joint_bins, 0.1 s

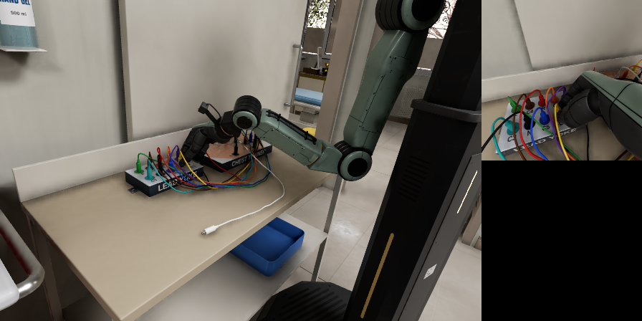R joints -66 1 116 -31 -80 88, 382 446 63, 13 56 -82, 97 -25 -1, 0, tips 18 43 149, 23 68 151, 8 54 75, -14 52 67. Torso joints 608. Base. Camera -378 748 424, 76 -51 -40, -52 -85 9

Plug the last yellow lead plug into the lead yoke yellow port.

128 128 128 128 128 128 0 128 128 128 128 128 128 128 128 128 128 128 128 128 128 128 128
